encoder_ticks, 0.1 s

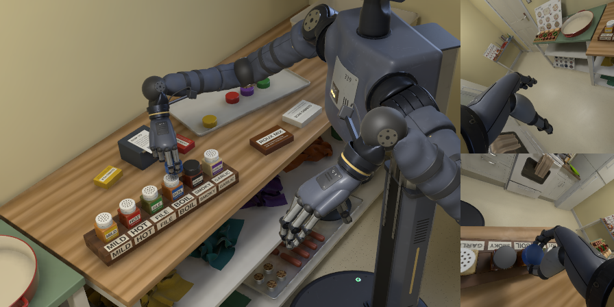R joints 37 38 -29 84 81 -87 -63, 535 -230 149, 0 0 -100, 9 100 0, 44, tips 15 17 124, 24 76 125, 6 75 125, -10 42 56, -22 42 51. L joints -21 80 65 121 89 -98 22, 374 440 463, 0 0 -100, -100 0 0, 96, tips 15 12 123, 21 -106 124, 4 -106 125, -13 -107 122, -28 -104 102. Torso joints 807. Base. Camera 693 1162 1238, -18 -77 -61, -96 28 -6
2475,2475,1722,2999,2968,1056,1333,44,15,17,124,24,76,125,6,75,125,-10,42,56,-22,42,51,1809,2956,2789,3429,3059,928,2301,96,15,12,123,21,-106,124,4,-106,125,-13,-107,122,-28,-104,102,807,0,0,2048

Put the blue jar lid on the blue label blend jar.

2518,2437,1694,2935,2970,1028,1261,29,17,46,117,22,60,122,6,62,121,-10,42,56,-21,41,51,1809,2956,2790,3431,3060,927,2303,96,15,12,123,21,-106,124,4,-106,125,-13,-107,122,-28,-104,102,807,0,0,2048
